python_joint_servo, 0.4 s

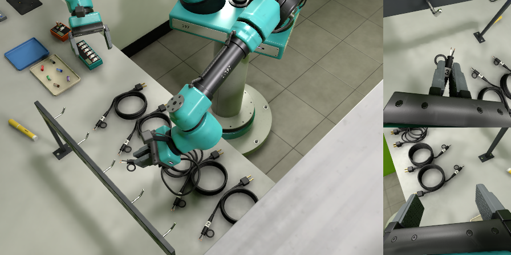R joints 14 20 112 63 29 58, 568 -299 178, 59 53 -61, 72 -68 11, 94. L joints -11 59 55 39 38 102, 860 15 168, 45 -71 -54, -85 -53 1, 12. Camera 1260 330 1067, -50 -22 -84, -38 92 -1
right.servo_j([0.244, 0.347, 1.957, 1.091, 0.501, 1.006])
right.gripper.move(0.094)
left.servo_j([-0.183, 1.026, 0.957, 0.688, 0.670, 1.783])
left.gripper.move(0.012)

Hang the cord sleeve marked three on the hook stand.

right.servo_j([0.244, 0.346, 1.958, 1.091, 0.500, 1.006])
left.servo_j([-0.243, 0.906, 1.088, 0.783, 0.466, 1.818])
left.gripper.move(0.000)
